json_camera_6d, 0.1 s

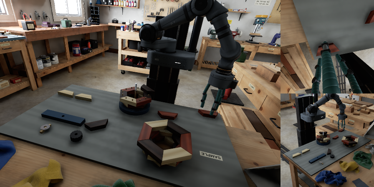R 371 79 782, -8 88 47, -95 8 -30, 68. Base. Camera 459, 8 -88 -47
{"arm": {"position": [0.371, 0.079, 0.782], "rotation": [0.302, 0.468, -0.831, -0.950, 0.076, -0.303], "gripper": 0.068}, "base": [0.000, 0.000, 0.000]}

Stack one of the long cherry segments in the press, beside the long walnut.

{"arm": {"position": [0.371, 0.080, 0.783], "rotation": [0.302, 0.467, -0.831, -0.950, 0.076, -0.302], "gripper": 0.068}, "base": [0.000, 0.000, 0.000]}
